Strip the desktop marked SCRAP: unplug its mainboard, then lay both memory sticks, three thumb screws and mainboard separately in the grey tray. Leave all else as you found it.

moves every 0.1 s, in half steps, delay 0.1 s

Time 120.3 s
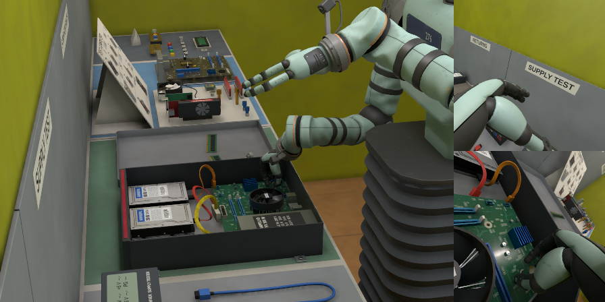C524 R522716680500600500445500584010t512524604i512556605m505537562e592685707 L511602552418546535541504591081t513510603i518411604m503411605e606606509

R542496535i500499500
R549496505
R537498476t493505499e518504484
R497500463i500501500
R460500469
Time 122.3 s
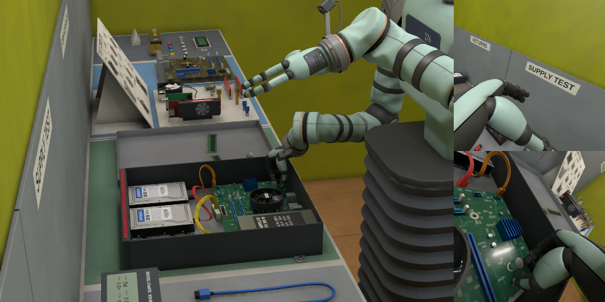C524 R528715683500600500445500583011t513522605i513555606m505537562e597685712 L512602552418545535541504591081t513510603i518411604m503411605e606606509

R462498469
R452498497
R466500527
R504498541e509496540
R542494535e536500538
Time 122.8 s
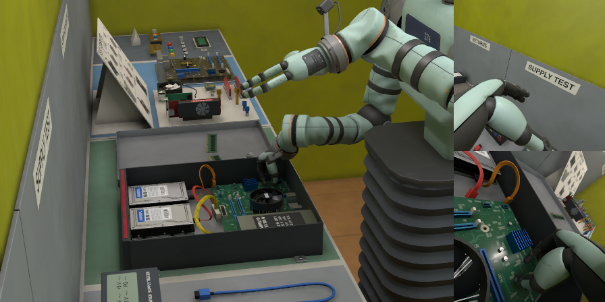C524 R522716683500600500445500583011t515522604i513555606m505537562e593685711 L510602552418546535541503591081t513510603i518411604m503411605e606606509

R549496505
R537498476t494505500
R498498462
R461498468t500501500
R452498497
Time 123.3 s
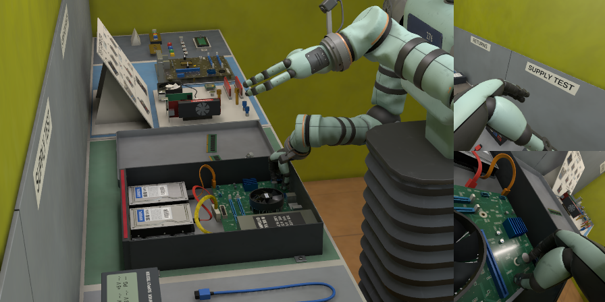C524 R526715679500600500445500584013t512523605i512562606m505537562e595685706 L512602553418545535541504591081t513510603i518411604m503411605e606606509

R467498529i501492499e474494528
R506498543i500498499
R539496535
R549496505
R537498476t492505499
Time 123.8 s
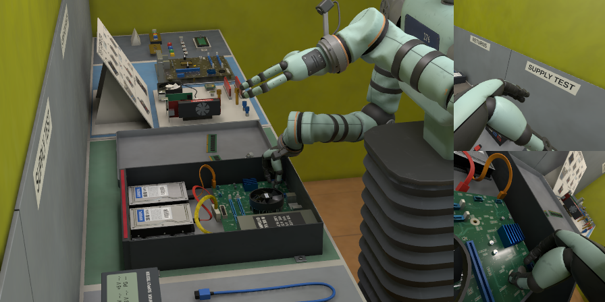C524 R526715684500600500445500583014t517519605i513555605m505537562e595685712 L511602552418546535541504591081t513510603i518411604m503411605e606606509

R498498462
R464500468t499501500e458498473
R460498487i501497500
R474498507i502492499
R489496512
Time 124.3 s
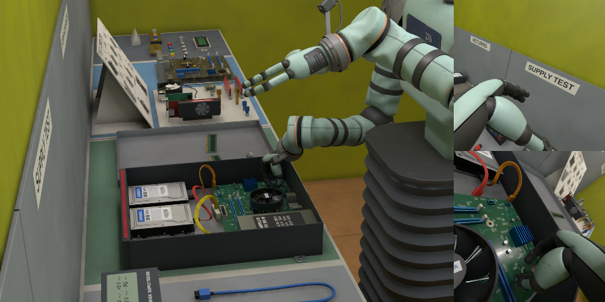C524 R523716679500600500445500584010t512524604i513557605m505537562e593685707 L511602552418546535541504591081t513510603i518411604m503411605e606606509

Ri500499500
hold
hold
Rt501500500
hold
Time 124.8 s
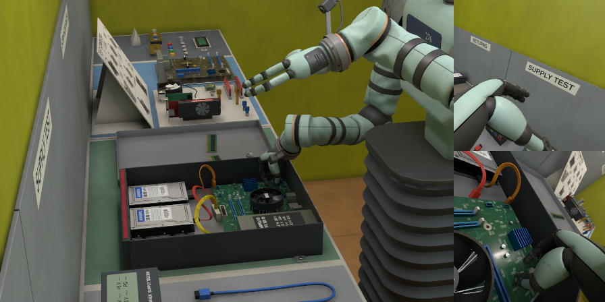C524 R522715680500600500445500583010t512524605i513555605m505537562e592685708 L511602552418545535541504591081t513510603i518411604m503411605e606606509

R497498508
R492498518
R504498526
R532498533
R546498519
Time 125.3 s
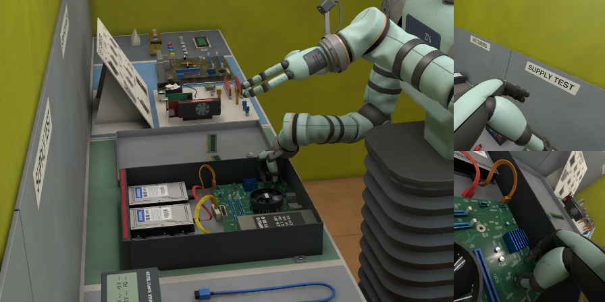C524 R522715683500600500445500583011t516522605i513555605m505537562e592685710 L511602552418546535541504591081t513510603i518411604m503411605e606606509

R545498490t493503499e531504496
R516498467t495504499
R477498462t499501500
R457498482
R458498513
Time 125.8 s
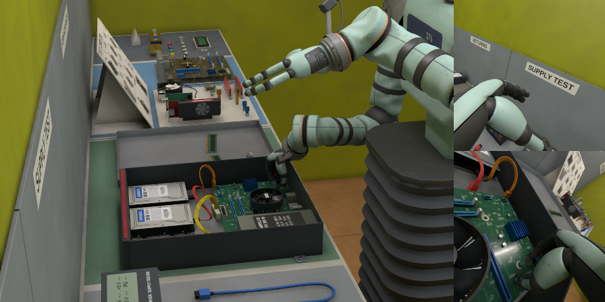C524 R524716679500600500445500584012t512523605i512558606m505537562e593685706 L512602553418545535541504591081t513510603i518411604m503411605e606606509

R486498536
R526496541e526498541
R547496523e536502527
R545498490t494503499
R516498467
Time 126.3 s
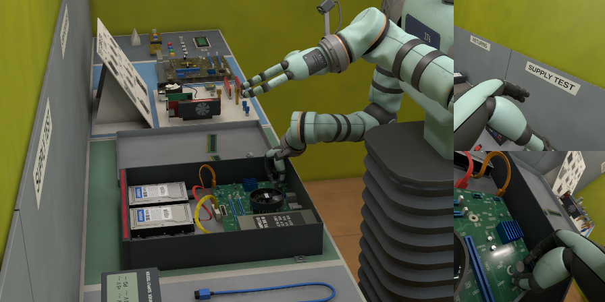C524 R529715683500600500445500583011t513522605i513555605m505537562e598685711 L511602552418545535541504591081t513510603i518411604m503411605e606606509

R477498462
R457498482
R458498513
R486498536e492494536
R526496541e524498543
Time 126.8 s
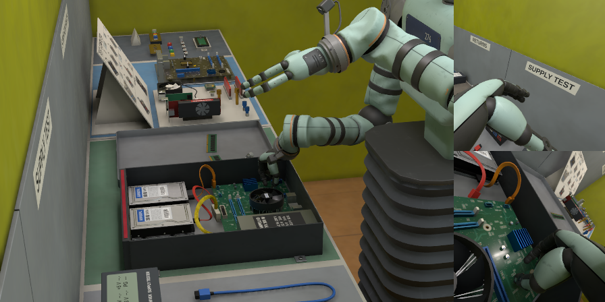C524 R521716681500600500445500583010t512523604i513556605m505537562e592685707 L511602552418546535541504591081t513510603i518411604m503411605e606606509

R547496523
R545498490
R516498467
R477500462
R457500482
